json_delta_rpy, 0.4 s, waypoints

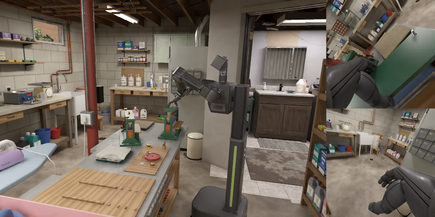R 577 -505 310, 35 30 -88, 74 -67 7, 47, tips 13 10 105, 18 69 106, 4 69 106, -11 69 102, -23 71 92. L 500 -8 230, -9 11 -99, -97 -22 6, 60, tips 13 -3 104, 17 -76 105, 3 -74 105, -10 -77 102, -23 -78 91. Base. Camera -395 1860 667, 46 -86 -20, -88 -47 2

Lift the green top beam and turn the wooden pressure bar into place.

{"right": {"position": {"x": -0.6, "y": 0.1, "z": 0.5}, "rotation": {"roll": -0.1, "pitch": 0.0, "yaw": 0.0}, "thumb": {"thumb_x": 0.0, "thumb_y": 0.3, "thumb_z": 0.0}, "index": {"index_x": 0.0, "index_y": -0.5, "index_z": 0.0}, "middle": {"middle_x": 0.0, "middle_y": 0.1, "middle_z": 0.0}, "ring": {"ring_x": 0.1, "ring_y": -0.1, "ring_z": 0.0}}, "left": {"position": {"x": -0.6, "y": -0.5, "z": 5.5}, "rotation": {"roll": -2.4, "pitch": -0.4, "yaw": 0.2}, "grip": 0.56, "thumb": {"thumb_x": -0.1, "thumb_y": -46.0, "thumb_z": -11.0}, "index": {"index_x": 0.1, "index_y": 23.5, "index_z": -1.8}, "middle": {"middle_x": 0.5, "middle_y": 12.7, "middle_z": -2.1}, "ring": {"ring_x": 0.0, "ring_y": 6.0, "ring_z": 0.0}, "little": {"little_x": -0.1, "little_y": 2.2, "little_z": 1.1}}}
